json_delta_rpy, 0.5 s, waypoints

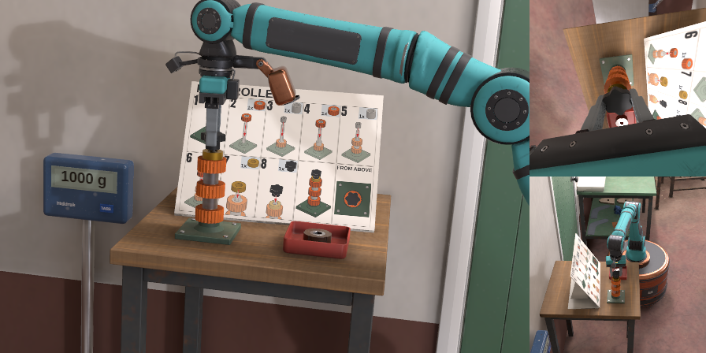R 905 184 196, 0 0 -100, 48 -88 0, 42. Base. Camera -6 1515 528, 49 -83 -24, -85 -52 6

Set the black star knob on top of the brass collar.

{"arm": {"position": {"x": 0.7, "y": -0.4, "z": -0.5}, "rotation": {"roll": -0.1, "pitch": 0.0, "yaw": -0.1}, "grip": 0.56}, "base": {"forward": 0.0, "left": -0.1, "turn_left": 0.0}}
